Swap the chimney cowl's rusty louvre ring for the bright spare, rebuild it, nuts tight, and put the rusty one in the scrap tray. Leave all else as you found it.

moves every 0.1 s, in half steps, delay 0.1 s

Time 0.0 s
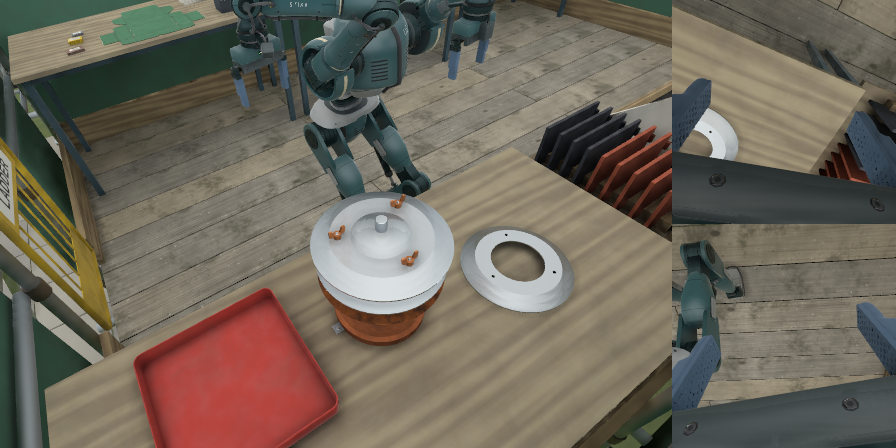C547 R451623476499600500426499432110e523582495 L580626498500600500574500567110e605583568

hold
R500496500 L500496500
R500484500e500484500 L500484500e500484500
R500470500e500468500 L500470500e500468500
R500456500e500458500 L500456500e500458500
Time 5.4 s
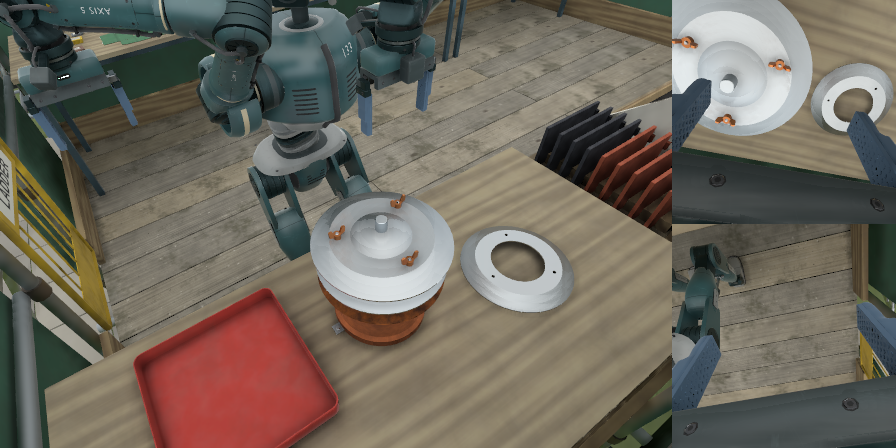C547 R391594397499600500416499445110e465553405 L521597398500600500584500554110e557554464

hold
hold
hold
L505500507500514500500
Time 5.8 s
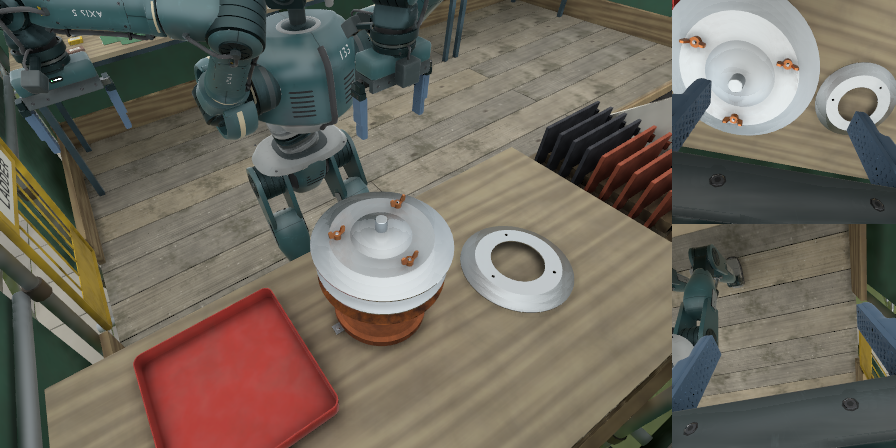C547 R390594396499600500416499445110e463553403 L520597396500600500584500554110e556554462

L506502509500530500460
L510504512500536500460
L510504514500538500460
L510502514500538500460
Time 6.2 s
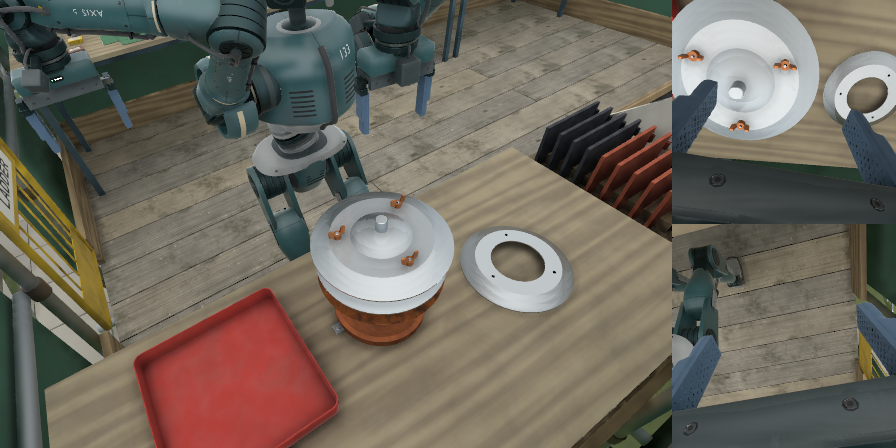C547 R390594396499600500416499445110e463553403 L521597398500600500592500538097e559555463

L510504514500538500460e517504507
L510504514500538500460e517502509
L510502514500536500462
L510502512500538500500
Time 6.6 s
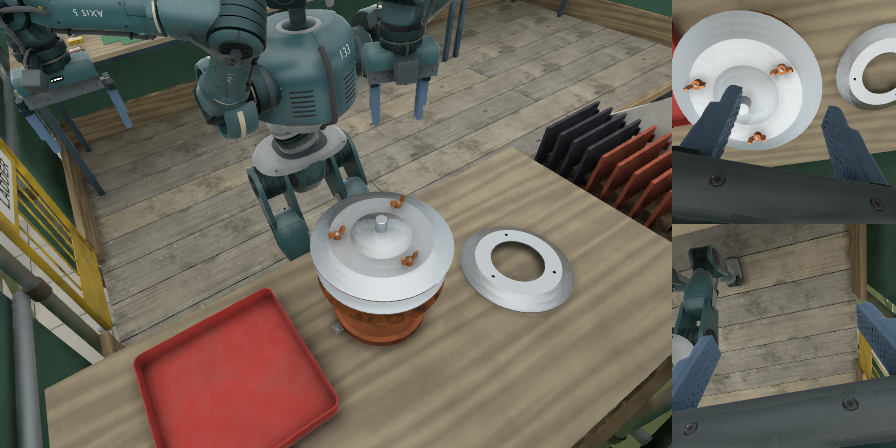C547 R390594396499600500416499445110e463553403 L523598401500600500599500511061e563556464

L510504512500538500500
L510504514500538500500
L510502514500536500500
L510504514500536498500e513506507
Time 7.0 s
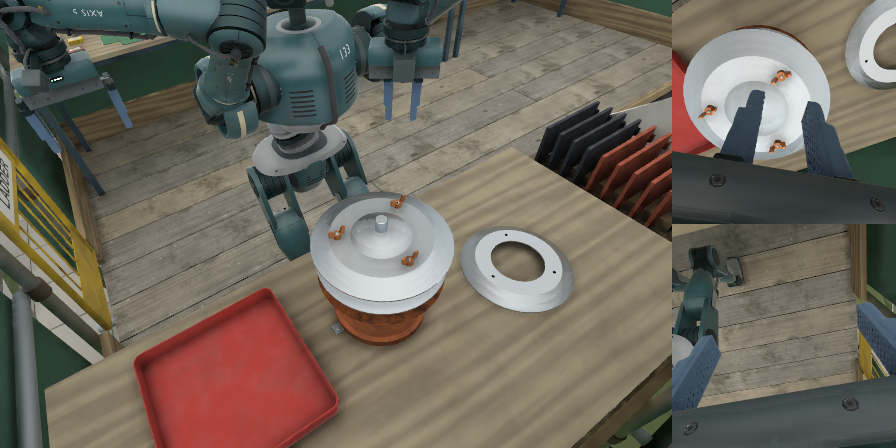C547 R390594396499600500416499445110e463553403 L525599404500600499598500482032e568559465

L508504514502538500500e513506507
L508502514502538500500
L510504512500538500500
L510504512500536500500
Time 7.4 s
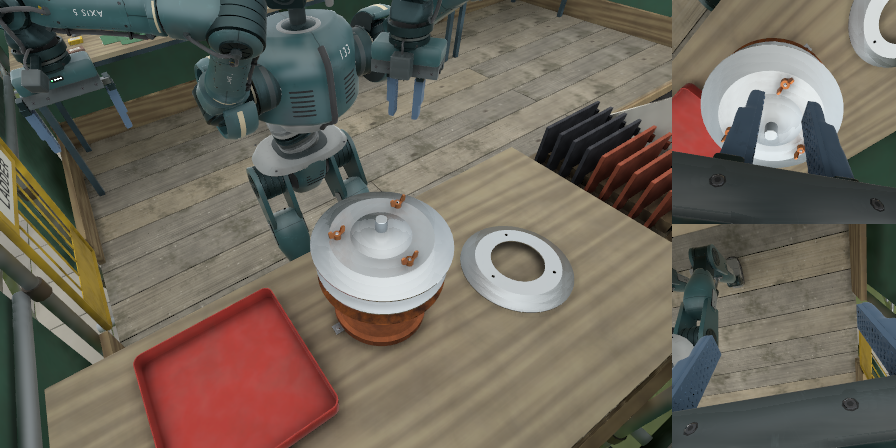C547 R390594396499600500416499445110e463553403 L527599407500600500590500456032e571560467

L510504514500536500500
L510502514500538500500
L510502514500538500500e515506509
L510504514500536500500
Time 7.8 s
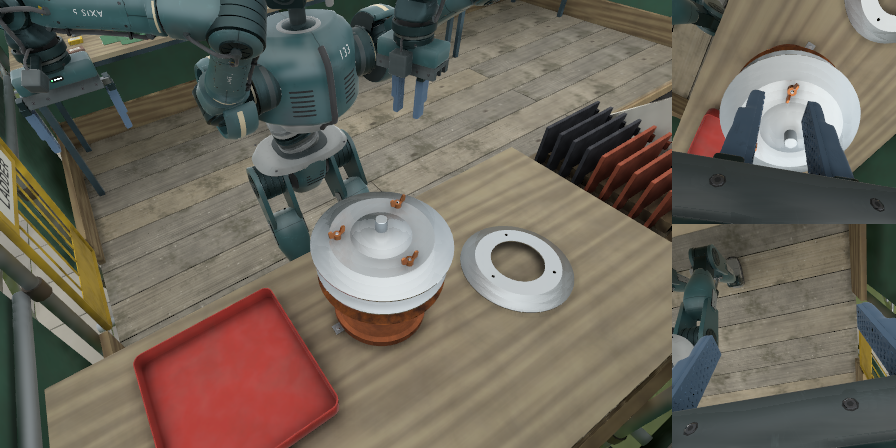C547 R390594396499600500416499445110e463553403 L529600410500600500574500433032e575563468

L510504514500536500500
L510504512500538500500
L508504512500538500500
L508502514500536500500
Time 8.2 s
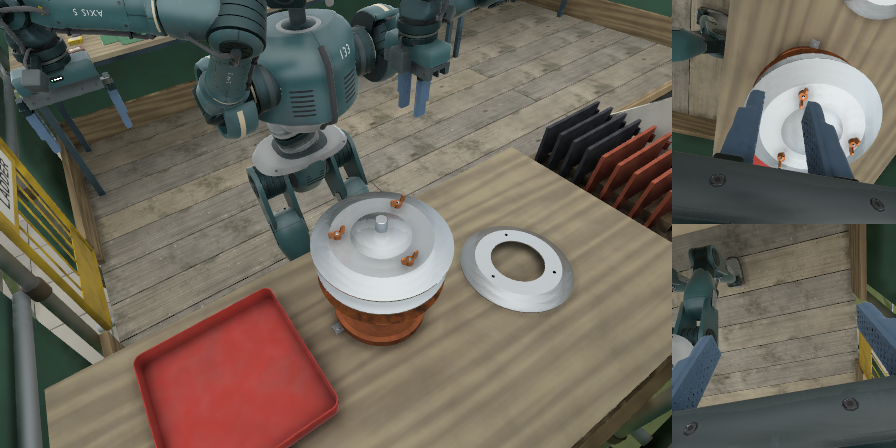C547 R390594396499600500416499445110e463553403 L531601413500600500552500415032e578565469

L510504514500538498500
L510504514500538498500e511508508
L510504512500536500500e507496516
L510502514500536500500e506490520
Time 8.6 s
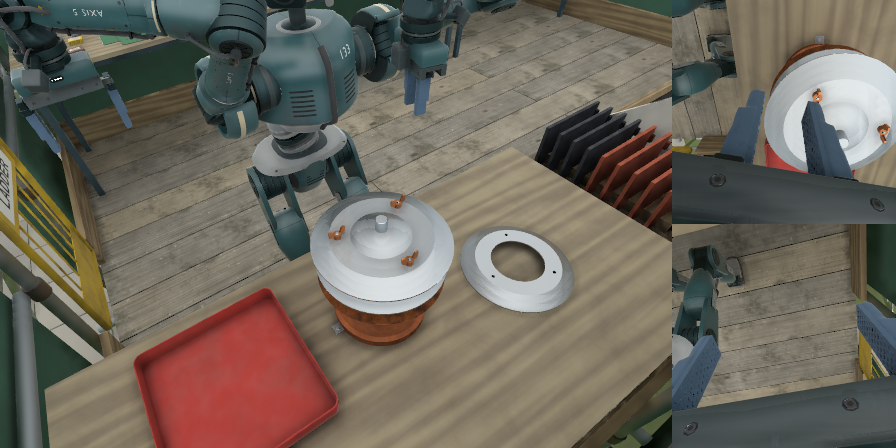C547 R390594396499600500416499445110e463553403 L533601416500600500526500404032e581568470

L510502514500538500500e509498516
L510504514500538500500e511508508
L510504512502538500500e513512507
L508504512500538500500e510506510
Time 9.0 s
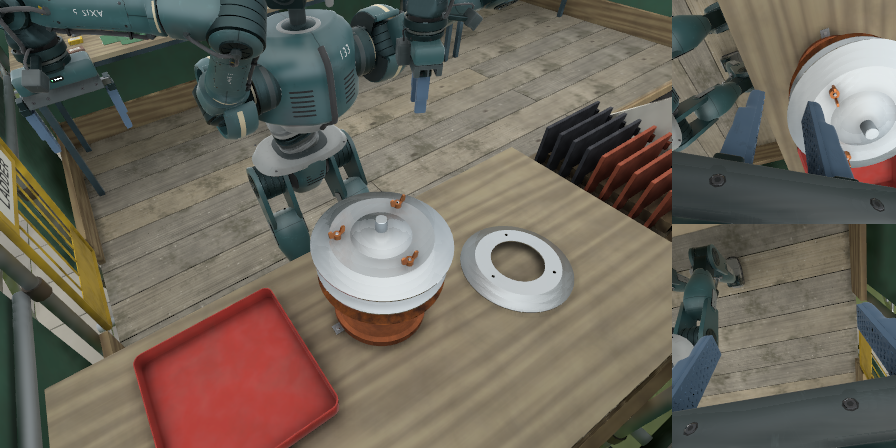C547 R390594396499600500416499445110e463554403 L535602419500600500499500400032e583568474

L508504514500536500500e507494518
L510504514500536500500e507496518
L510502514500538500500e510506510
L510504514500538500500e513512507
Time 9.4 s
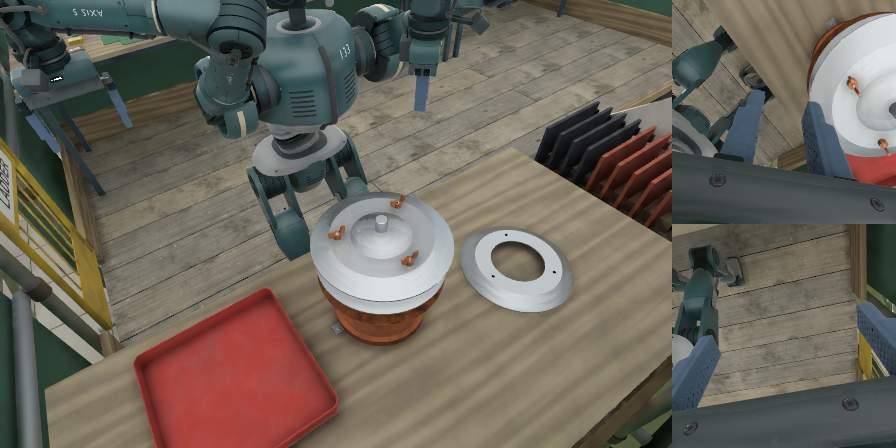C547 R390594396499600500416499445110e463553403 L537603421500600500471500404032e585568477

L510504512500538500500e511510506
L510504514500538500500e507498516
L508504514500538500500e505496517
L508504514500536500500e508502514
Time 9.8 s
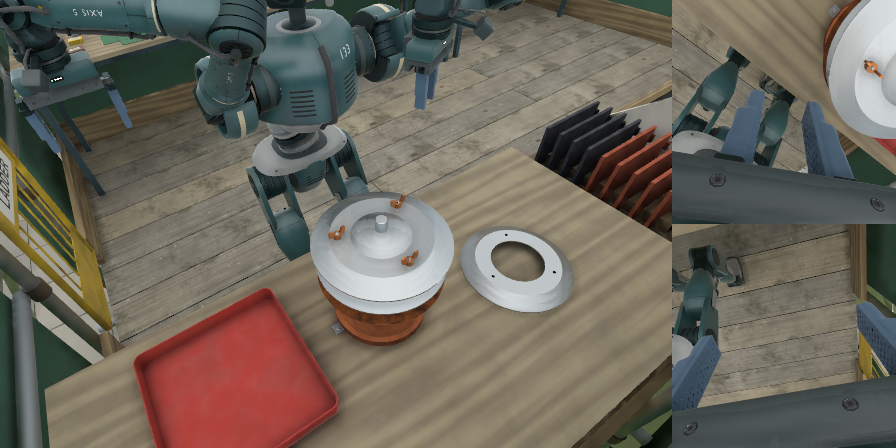C547 R390594396499600500416499445110e463553403 L539604424500600500445500416032e588569479

L510504512500536500500e511510508
L510504512500538500500e511512506
L510504514500538500500e508504514
L510504514500538500500e505496519
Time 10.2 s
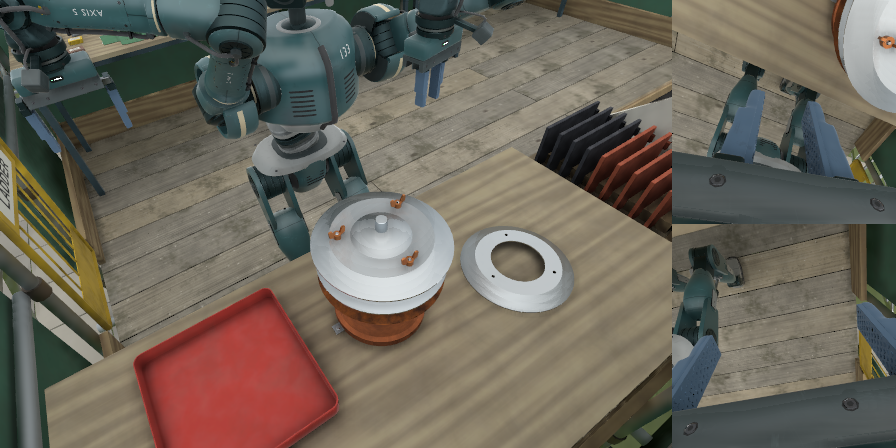C547 R390594396499600500416499445110e463553403 L541605427500600500424500435032e590571482

L510502514500538500500e505500515
L510504514500538500500e508508510
L508504512500534500500
L505502507500520500500
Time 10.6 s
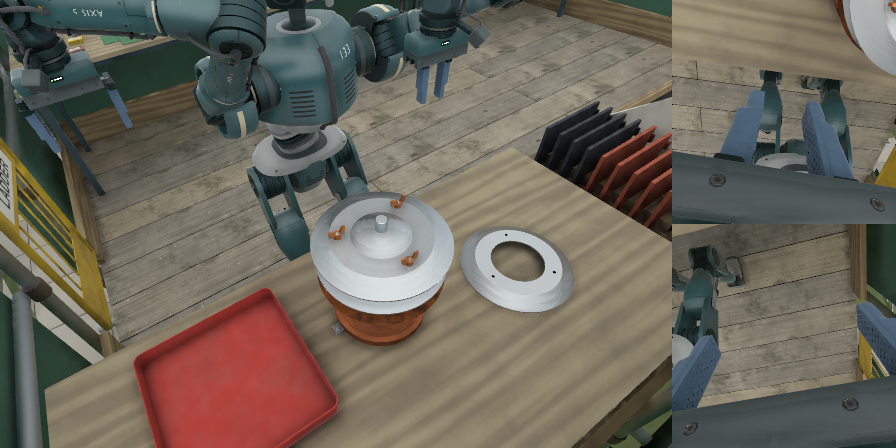C547 R390594396499600500416499445110e463553403 L543605430500600500409500458032e591571485

hold
hold
hold
hold
L505502505500516498500
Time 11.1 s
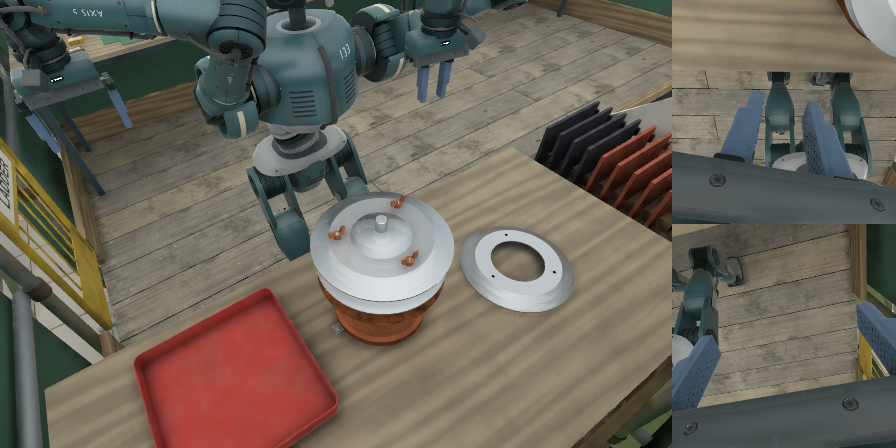C547 R390594396499600500416499445110e463553403 L544606431500600500406500467032e592573486

L508504512500532498500e504500513
L510504514500538500500e504494521
L510504514500538500500e507500518
L508504514502538500500e510510512
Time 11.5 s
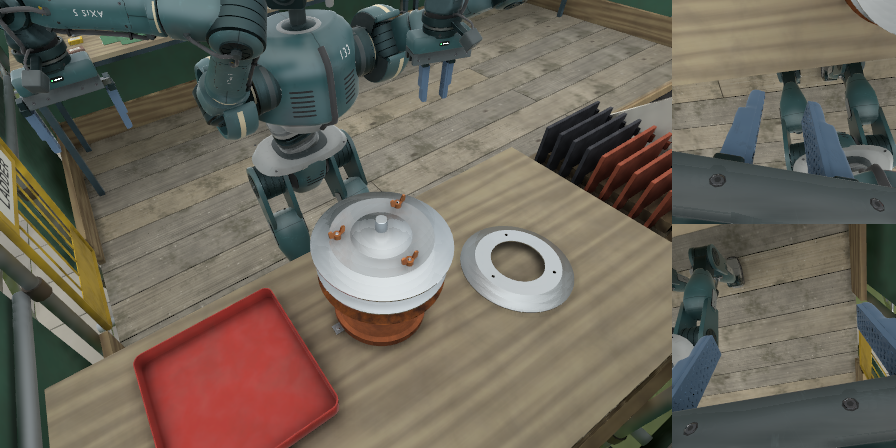C547 R390594396499600500416499445110e463553403 L545606433500600500401500485032e593572488

L508506514502538500500e509514508
L510504512500538500500e510514510
L510504514500538500500
L510504514500536500500
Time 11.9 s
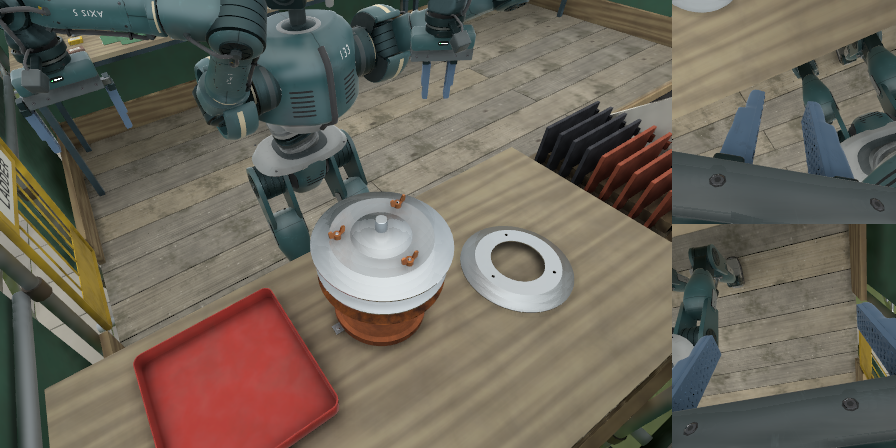C547 R390594396499600500416499445110e463553403 L547607436500600500401500513032e595575490

L510506512500536500500
L510506512500538500500
L508504514500538500500
L508504514500538500500
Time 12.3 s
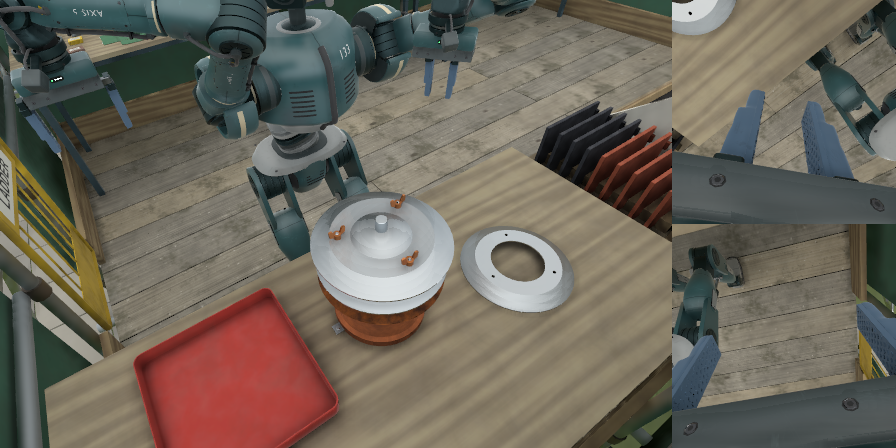C547 R390594396499600500416499445110e463553403 L549608439500600500408500540032e597578492

L508506512500538500500
L508506512502536498500e512544482
L506504509500526500500e510556469
L503504505500512500500e506538479
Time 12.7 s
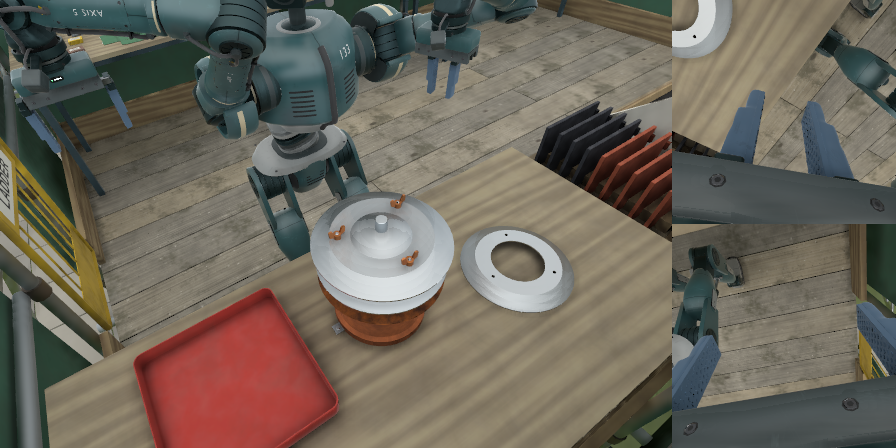C547 R390594396499600500416499445110e463553403 L551609441500600500423500564032e599584491

L500502502
hold
hold
hold
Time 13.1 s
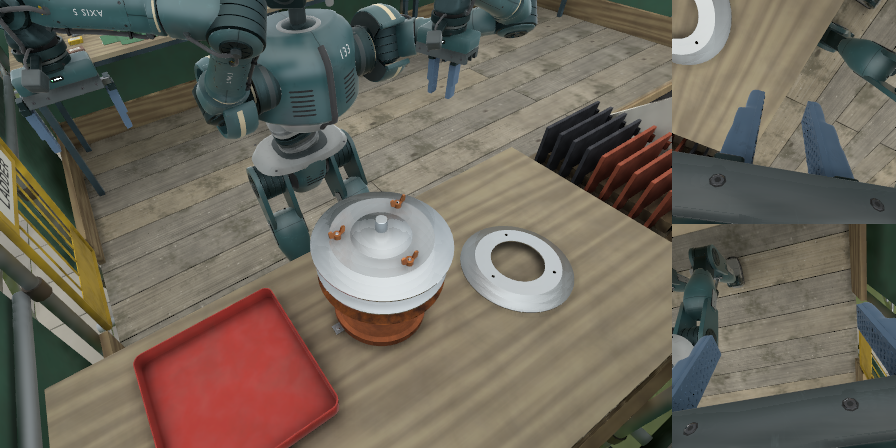C547 R390594396499600500416499445110e463553403 L551610442500600500427500568032e600589489

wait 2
L499502494498496502500
L498504487493490503500
L498506479489484506500
L499506471484478507500
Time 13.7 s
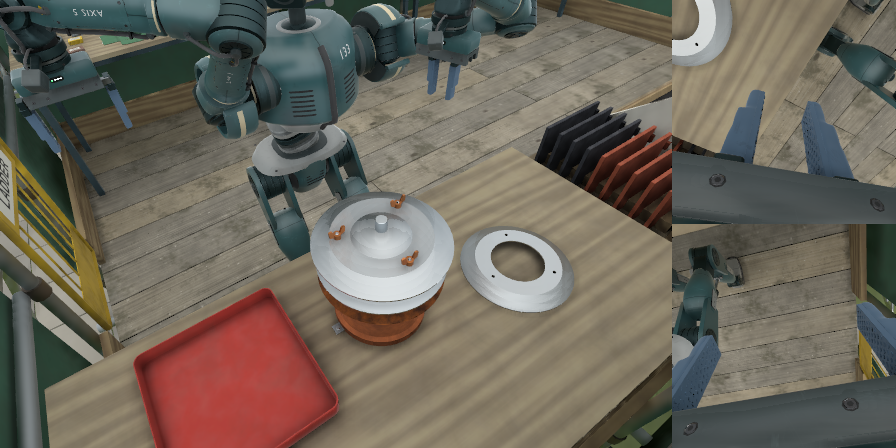C547 R390594396499600500416499445110e463553403 L551610441499600498425501566032e600589489

L499506463482474509500
L498506455478470510500
L501506449475466514500
L505504444471462515500
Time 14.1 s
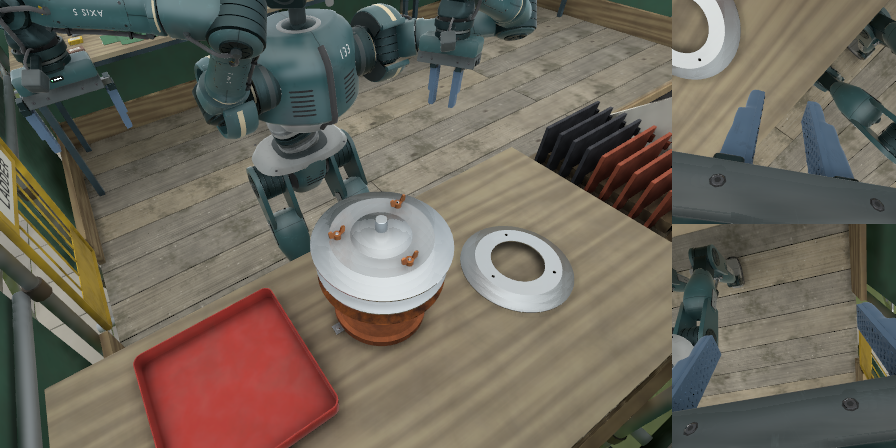C547 R390594396499600500416499445110e463553403 L550611433494599484414503550032e601591490

L506498436468458518500e507510518
L509494430465456522500e506510520
L514488427461456525500e506516520
L516482426458456529500e508520522
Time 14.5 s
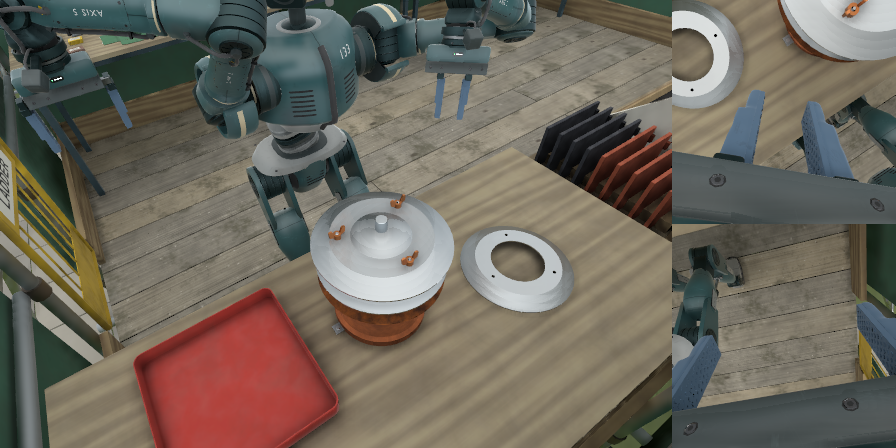C547 R390594396499600500416499445110e463553403 L551611420490591460402498521032e602594493

L520472426455456532500e508518524
L524466427453458534500e508520524
L527458432450462537500e507522526
L526450440447468541500e505524525
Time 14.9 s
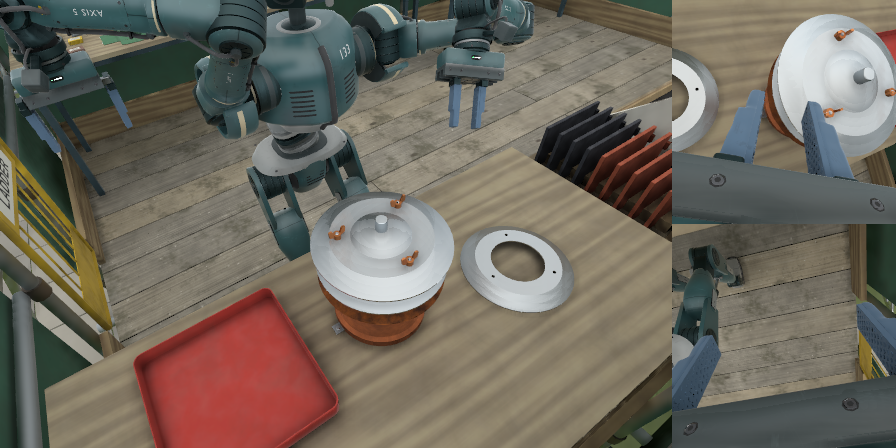C547 R390594396499600500416499445110e463553403 L556606404489571430403477493032e604598497

L524442450447474541500e507522530
L522436459447480543500e505518529
L515434472447490545500e503520529
L505434487449500543500e503522529
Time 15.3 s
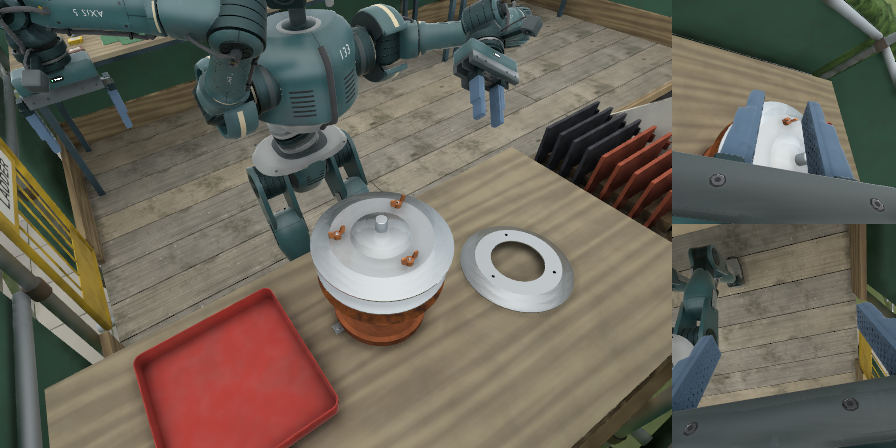C547 R390594396499600500416499445110e463553403 L561594392488536407417445489032e605602503

L492432500450510537500e503520529
L475426514450520529500e501514525
L454422528452532517500e501510518
L429418542453542503500e500504508
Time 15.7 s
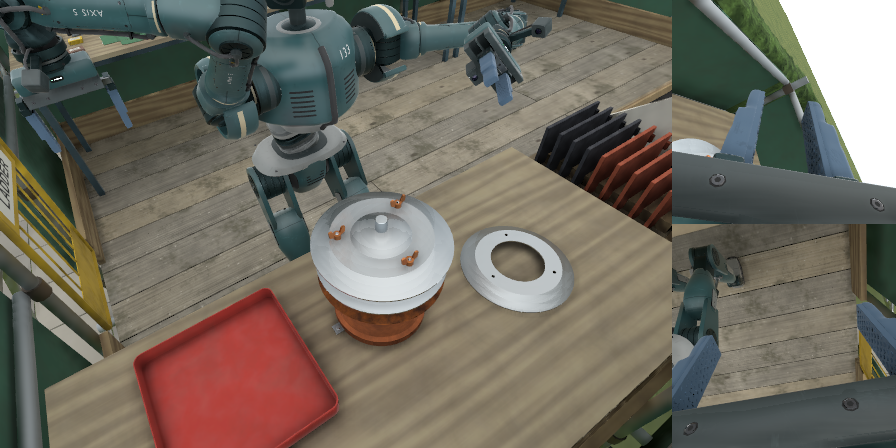C547 R390594396499600500416499445110e463553403 L559579392478496403436425518032e605606509

L408420556451548489500e500498500
L389430571452554475500
L380452585456558463500e499484486
L385478592461558456500e499484484
